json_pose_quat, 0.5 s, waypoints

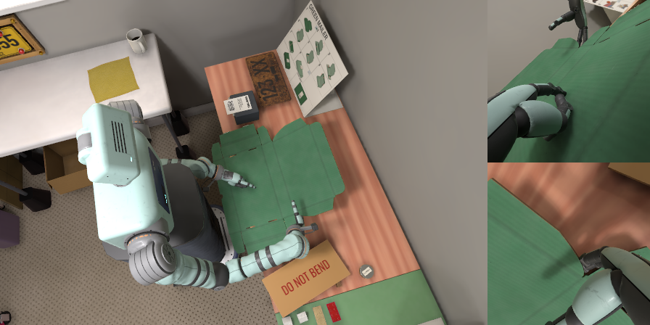R 501 -133 960, 17 97 -15, 26 -19 -95, 81, tips 13 -10 103, 19 92 103, 3 90 105. L 336 50 848, 44 -22 -87, -79 37 -49, 0, tips 27 -69 75, 25 -100 98, 4 -34 54. Base. Camera 278 -418 2202, 6 39 -92, 96 -27 -5
{"right": {"position": [0.501, -0.133, 0.960], "rotation": [0.636, -0.756, -0.046, -0.148], "gripper": 0.081, "thumb": [0.013, -0.010, 0.103], "index": [0.019, 0.092, 0.103], "middle": [0.003, 0.090, 0.105]}, "left": {"position": [0.336, 0.050, 0.848], "rotation": [0.131, -0.516, 0.818, -0.217], "gripper": 0.000, "thumb": [0.027, -0.069, 0.075], "index": [0.025, -0.100, 0.098], "middle": [0.004, -0.034, 0.054]}, "base": [0.000, 0.000, 0.000]}

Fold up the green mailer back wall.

{"right": {"position": [0.435, -0.127, 0.969], "rotation": [0.594, -0.730, -0.196, -0.274], "gripper": 0.074, "thumb": [0.014, -0.012, 0.102], "index": [0.017, 0.086, 0.106]}, "left": {"position": [0.337, 0.050, 0.839], "rotation": [0.127, -0.511, 0.825, -0.204], "thumb": [0.027, -0.062, 0.083], "index": [0.024, -0.089, 0.103]}}
